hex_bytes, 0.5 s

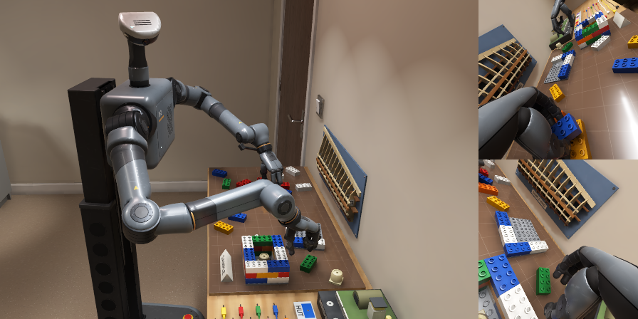R 193 720 1002, 0 100 0, 88 0 48, 42, tips 16 18 124, 26 76 125, 6 76 125, -13 40 66. L 136 753 1470, 0 100 -1, -59 1 81, 28, tips 17 -24 123, 25 -68 125, 6 -68 124, -14 -43 58. Base. Camera 825, 1 40 92, 100 -2 0

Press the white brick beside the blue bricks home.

7F27ED80480D80681D90A80080080080080080080080080080080080099B1748057EC7F73DADE1800800800800800800800800800800800800800800800
